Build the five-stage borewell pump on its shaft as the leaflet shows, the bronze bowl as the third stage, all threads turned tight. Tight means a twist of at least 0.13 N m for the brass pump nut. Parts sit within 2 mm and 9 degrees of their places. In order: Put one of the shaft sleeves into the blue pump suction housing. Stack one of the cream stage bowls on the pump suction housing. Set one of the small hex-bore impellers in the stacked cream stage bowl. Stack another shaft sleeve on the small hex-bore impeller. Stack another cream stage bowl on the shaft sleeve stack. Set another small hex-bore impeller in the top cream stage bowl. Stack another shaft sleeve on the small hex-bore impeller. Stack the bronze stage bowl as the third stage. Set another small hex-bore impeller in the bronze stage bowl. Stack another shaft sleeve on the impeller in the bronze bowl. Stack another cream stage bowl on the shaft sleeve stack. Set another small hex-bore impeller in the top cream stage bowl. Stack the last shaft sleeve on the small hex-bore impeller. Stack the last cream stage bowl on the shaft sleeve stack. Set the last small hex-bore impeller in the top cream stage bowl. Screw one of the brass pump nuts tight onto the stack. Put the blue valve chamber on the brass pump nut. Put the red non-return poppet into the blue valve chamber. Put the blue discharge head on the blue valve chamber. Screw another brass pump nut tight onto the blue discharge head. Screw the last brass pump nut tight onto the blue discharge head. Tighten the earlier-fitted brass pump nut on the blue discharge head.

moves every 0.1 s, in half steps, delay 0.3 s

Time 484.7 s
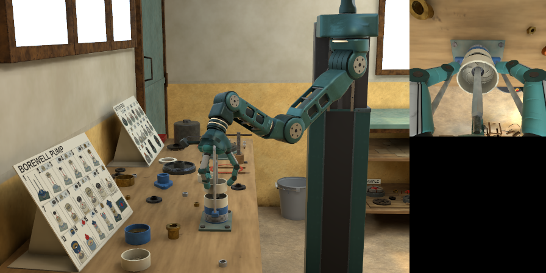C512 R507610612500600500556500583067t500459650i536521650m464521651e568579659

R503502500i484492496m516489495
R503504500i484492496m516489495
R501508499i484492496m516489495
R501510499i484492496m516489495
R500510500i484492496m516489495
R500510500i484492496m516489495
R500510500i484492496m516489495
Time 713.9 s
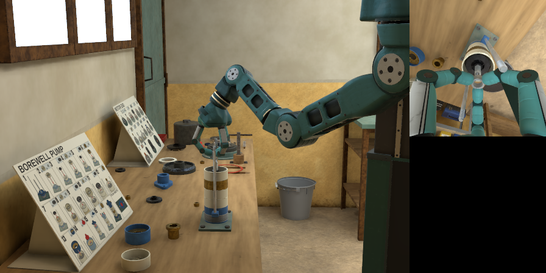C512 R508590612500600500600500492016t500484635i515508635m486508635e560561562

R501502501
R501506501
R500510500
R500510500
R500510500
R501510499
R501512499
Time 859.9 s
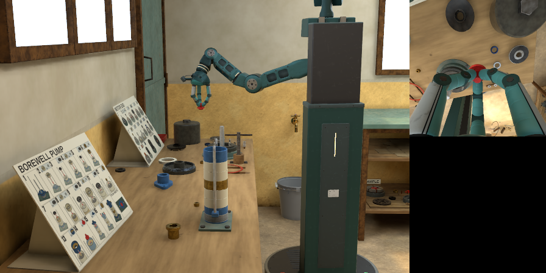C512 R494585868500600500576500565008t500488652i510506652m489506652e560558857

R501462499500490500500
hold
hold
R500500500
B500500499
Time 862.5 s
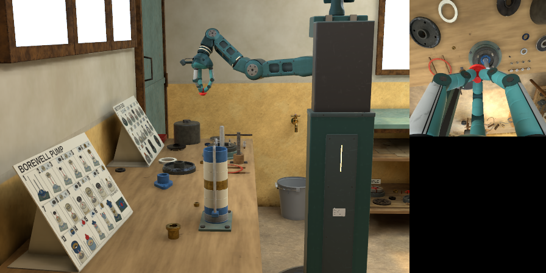C512 R497562820500600500567500574008t500488652i510506652m489507652e557540806

Ri488492493m512491493 B457500500
Ri488492493m512491493 B465500500
Ri488492492m512491492 B474500500
Ri488492492m512491492 B484500500
Ri488492492m512491492
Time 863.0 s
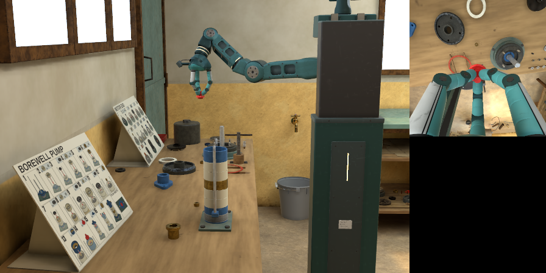C512 R495562790500600500568500574008t500488652i510506652m489507652e555540776

Ri488492493m512491493 B499500505
Ri488492493m512491493 B500500513
Ri488492493m512491493 B500500523
R499498493i488492492m512490492 B501500532
Ri488492492m512490492 B500500541
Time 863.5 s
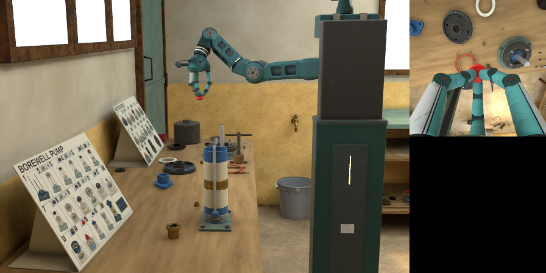C512 R494562782500600500567500574008t500488652i510506652m489507652e554540768

Ri488492492m512490492 B500500549
R500500500i488492493m512490493 B500500556
Ri488492493m512490493 B500500562
Ri488492493m512490493 B500500568
R500500497i488492493m512490492 B500500573
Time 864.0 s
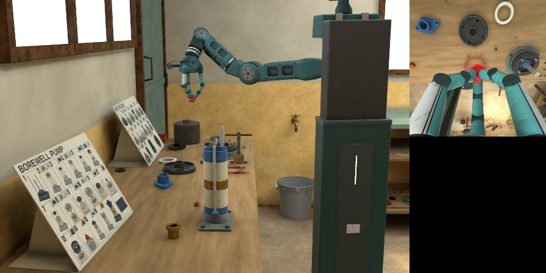C512 R485562764500600500557500582008t500488652i510506652m489507652e547540758

Ri488492492m512490492 B500500576
Ri488492492m512490492 B500500578
Ri488492492m512490492 B500500580
Ri488492493m512490492 B500500581
Ri489492493m512490492 B500500580
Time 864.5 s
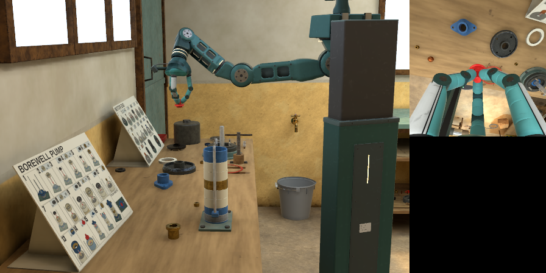C512 R475562724500600500533500594008t500488652i510506652m489506652e536540735

Ri489492493m512490492 B500500577
Ri488492493m512490492 B500500574
Ri488492493m512490492 B500500570
Ri488492493m512490492 B500500566
Ri488492493m511490492 B500500560
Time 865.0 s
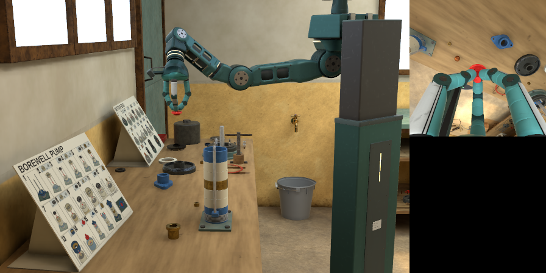C512 R475562682500600500506500600008t500488652i510506652m489506652e531540706

Ri488492493m511490492 B500500553
Ri488492492m511490492 B500500545
Ri488492492m511490492 B500500536
R500498503i488492493m511490493 B500500528
Ri489492493m511490493 B500500519
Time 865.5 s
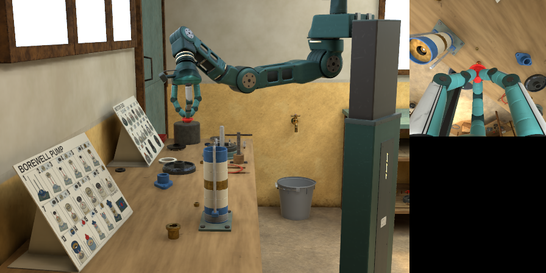C512 R487562642500600500479500598008t500488652i510506652m489506652e534540683

Ri489492493m511490493 B500500509
R497500503i489492493m511490492
Ri489492493m511490492
Ri489492493m511490493
Ri489492493m511490493
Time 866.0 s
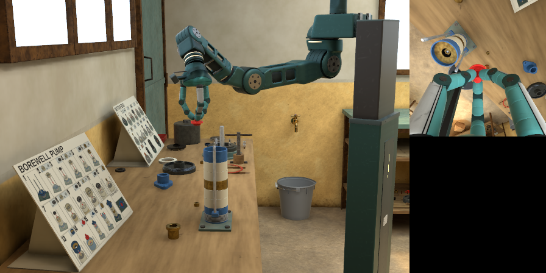C512 R494562630500600500470500595008t500488652i510506652m489507652e537540675

Ri489492493m511490493
Ri489492493m511490493
Ri489492493m511490493
R501500501i489492493m511489493
Ri489492493m511489493
Ri489492493m511489492
R513500484500496500500i489492493m511489492
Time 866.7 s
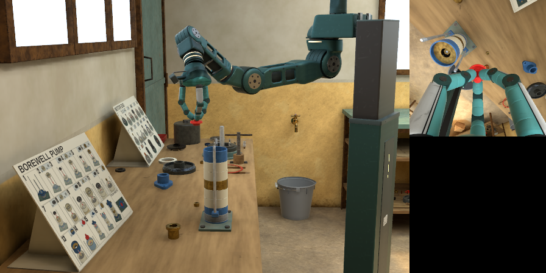C512 R493562630500600500470500596008t500488652i510506652m489507652e536540675

R529502459500492500500i489492493m511489492
R548506437500488500500i489492493m511489493
R557508425500484500500i489492493m511489493
R550528435500486500500i489492493m511489493
R534556457500492500500i489492493m511489492
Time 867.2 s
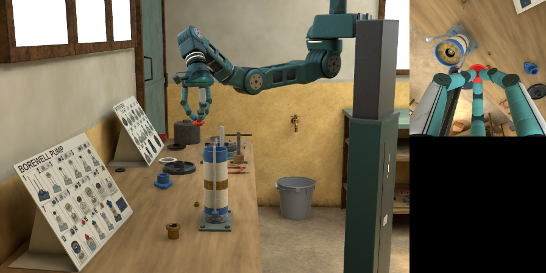C512 R496562626500600500468500595008t500488652i510506652m489507652e538540672

R517570480i489492493m511489492
R503564494i489492493m511489492
R500544500t500510495i489492493m511489492
Ri489492493m511489492
Ri489492493m511489492
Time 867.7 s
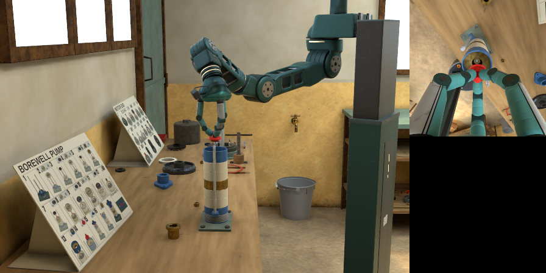C512 R508573612500600500459500591008t500488652i510506652m489507652e545547665

Ri489492493m511489493
Ri489492493m511489493
R500502500i489492493m511489493
R500504500i489492493m511489492
R500506500i489492493m511489492
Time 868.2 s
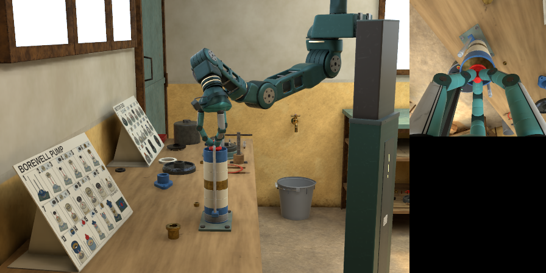C512 R508579612500600500459500591008t500488652i510506652m489506652e546551665

R500506500i489492493m511489492
R500508500i489492493m511489492
R500510500i489492493m511489492
R501510501i489492493m511489492
R501508501i489492493m511489492
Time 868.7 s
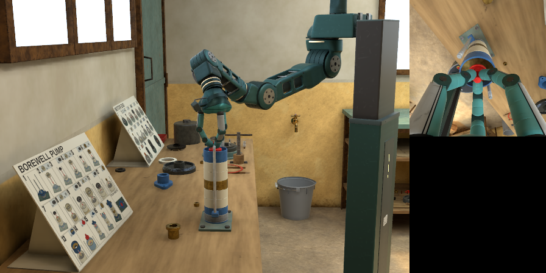C512 R507580612500600500459500591008t500488652i510506652m489507652e546551665

R500506500i489492493m511489492
Ri489492493m511489492
Ri489492493m511489492
Ri489492493m511489492
Ri490492494m511490493
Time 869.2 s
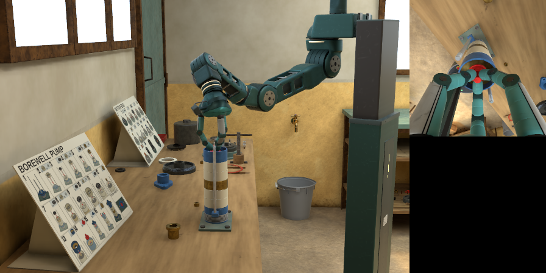C512 R508582612500600500459500591008t500488652i510506652m489506652e546553666

Rt500505498i495496497m505495497
R500498500t500499500i500500501m500500501
R500496500i501500500m499500500
Rt500498500i501501500m499501500
R501478501t500498500i502501499m498501499
R501446501t500497499i503502499m497502499
R490424510500504500500t500491500i509505500m492504500
R475420526500512500500t500486500i513507500m488507500
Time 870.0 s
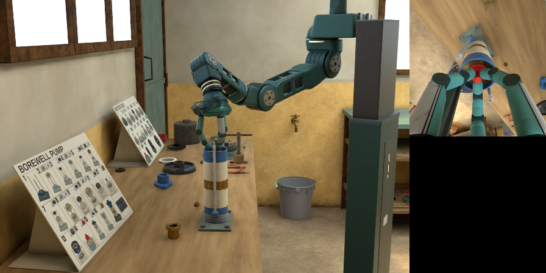C512 R508581612500600500459500591012t500486652i512507653m487508653e546553665

R455432546500518500500t500482501i516509501m485509501
R438454563500522500500t500483500i516509500m485509500
R433474574500526500500
R434490578500526500500
R438508580500526500500t500498500
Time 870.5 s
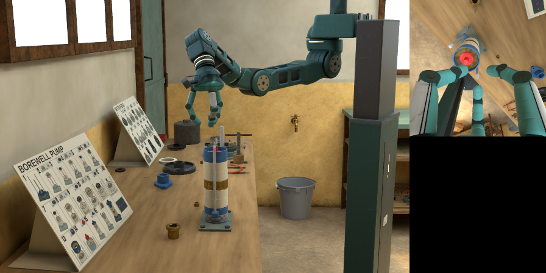C512 R502564617500600500466500594038t500472652i523513652m476514652e542540667

R443526581501526501500
R448542578501524501500
R452552574500522500500
R455558574500522500500
R459560575500522500500
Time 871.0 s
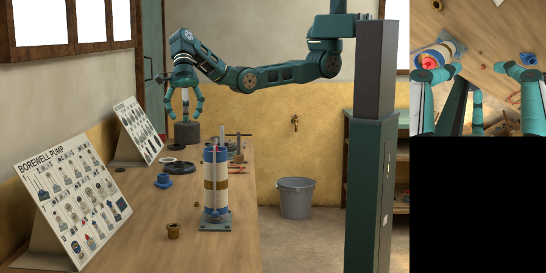C512 R483564641500600500492500600062t500461652i534520652m466520652e534540681

R464560577501522501500
R465558578501524501500
R468558578500524500500
R469558579500522500500
R472558582500522500500
